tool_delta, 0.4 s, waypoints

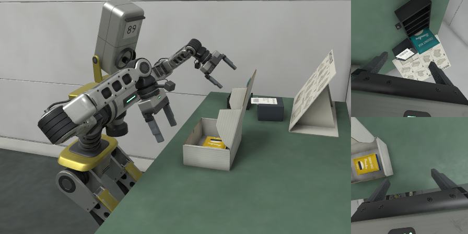R -47 476 1030, 36 93 -11, -32 1 -95, 110. L 222 489 1631, 73 67 -12, 61 -57 55, 110. Base. Camera 661, -1 39 92, 100 4 0

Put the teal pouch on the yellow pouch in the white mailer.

R500500500500500500500 L552536534496459429500 B500500500
